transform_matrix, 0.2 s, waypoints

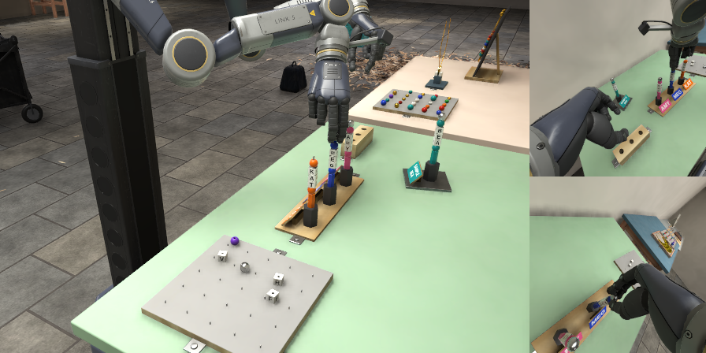R 523 -19 150, 1 0 -100, 42 -91 1, 7, tips 15 34 125, 24 56 125, 7 56 126, -10 42 59, -21 41 54. L 451 303 205, 1 -41 -91, -93 33 -15, 18, tips 15 -23 124, 15 -71 126, 6 -43 74, -10 -40 66, -21 -39 59. Base. Camera 824 -792 487, -45 76 -47, 86 51 0
right matrix: 0.907 0.420 0.007 0.523 0.420 -0.907 -0.003 -0.019 0.005 0.006 -1.000 0.150; gripper: 0.007; thumb: 0.015 0.034 0.125; index: 0.024 0.056 0.125; middle: 0.007 0.056 0.126; ring: -0.010 0.042 0.059; little: -0.021 0.041 0.054
left matrix: -0.359 -0.933 0.006 0.451 -0.851 0.325 -0.413 0.303 0.383 -0.153 -0.911 0.205; gripper: 0.018; thumb: 0.015 -0.023 0.124; index: 0.015 -0.071 0.126; middle: 0.006 -0.043 0.074; ring: -0.010 -0.040 0.066; little: -0.021 -0.039 0.059
base: 0.000 0.000 0.000

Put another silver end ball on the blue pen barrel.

right matrix: 0.760 0.650 0.000 0.522 0.650 -0.760 0.000 -0.019 0.000 0.001 -1.000 0.148; gripper: 0.012; thumb: 0.015 0.031 0.125; index: 0.024 0.059 0.125; middle: 0.007 0.059 0.126; little: -0.021 0.040 0.054
left matrix: -0.359 -0.933 0.006 0.451 -0.851 0.325 -0.412 0.303 0.382 -0.153 -0.911 0.205; index: 0.015 -0.070 0.125; little: -0.021 -0.039 0.060
